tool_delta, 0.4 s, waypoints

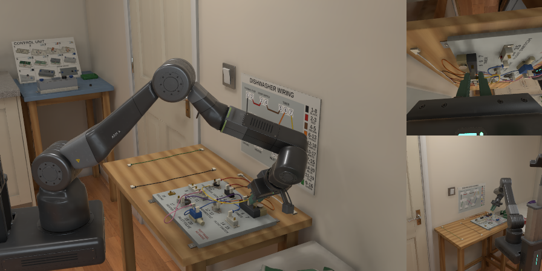R 147 645 1241, -32 73 61, -89 0 -46, 17. Base. Camera 723, 0 34 94, 100 1 0

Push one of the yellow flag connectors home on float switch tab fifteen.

R401515460533510539483 B500500500
